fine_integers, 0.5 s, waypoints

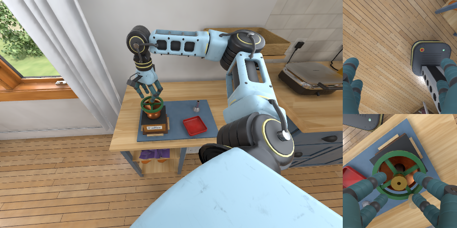R 462 -282 1021, 0 0 -100, 97 25 0, 37, tips 19 -26 131, 19 27 131, -19 26 131, -19 -26 131. L 328 373 1045, 0 0 -100, 0 -100 0, 112, tips 19 66 131, 19 -66 131, -19 -66 131, -19 66 131. Base. Head -46 50. Camera 106 -55 1377, 45 -46 -76, -72 -70 0
46171,-28150,102142,-19185,-24861,8,3678,1861,-2631,13121,1857,2667,13099,-1857,2648,13109,-1857,-2649,13092,32753,37323,104492,31410,-5,-30,11170,1857,6607,13106,1857,-6613,13102,-1857,-6613,13102,-1857,6608,13104,0,0,0,-8001,8675

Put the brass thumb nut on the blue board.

46191,-27008,102376,-30370,-7958,47,3576,1856,-2619,13126,1857,2657,13108,-1857,2676,13090,-1857,-2632,13101,32759,37328,104509,31410,-5,-10,11170,1857,6607,13106,1857,-6613,13102,-1857,-6613,13102,-1857,6608,13104,-3,5,1,-7996,8675
